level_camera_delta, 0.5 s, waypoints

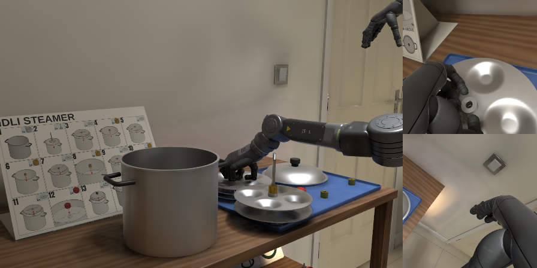R 600 -56 1363, 0 100 0, -64 0 77, 96, tips 15 -12 123, 21 106 124, 4 106 125, -13 107 122, -28 104 102. L 115 361 1171, 3 94 34, 100 0 -9, 20, tips 17 -23 106, 17 -71 108, 6 -44 74, -10 -40 66, -21 -39 59. Base. Camera 403, 0 18 98, 100 0 0

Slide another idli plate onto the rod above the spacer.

R500500500500500500500 L501503500499499500484t500488500i501512500m500500498r500501500l500500500 B500500500
